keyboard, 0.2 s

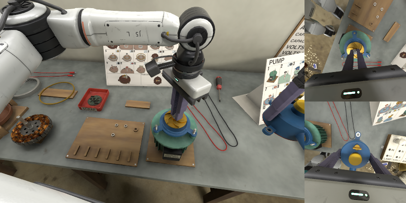R 375 298 214, 0 100 0, 99 0 -12, 108. L 79 358 269, 0 100 0, -49 0 87, 13. Base. Head 15 48. Camera 560, 0 74 67, 100 0 0

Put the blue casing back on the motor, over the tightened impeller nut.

R> x10 L> z15
